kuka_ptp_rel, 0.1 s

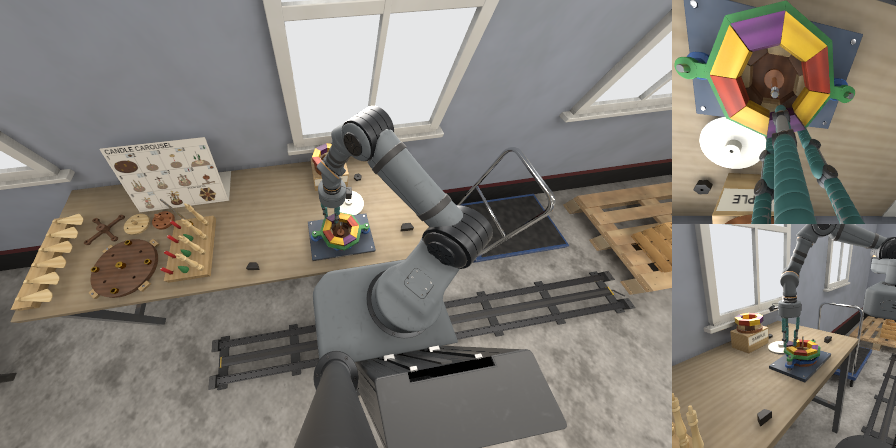R joints 52 -87 63 95 -6 25 155, 476 97 99, -1 0 -100, -80 61 0, 40. Torso joints 903. Base. Camera 3 159 937, 46 -7 -89, -16 -99 0

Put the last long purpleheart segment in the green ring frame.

PTP_REL {A1 -0.10, A2 0.02, A3 0.35, A4 -0.19, A5 0.03, A6 -0.19, A7 0.15}
GRIP(31.0)
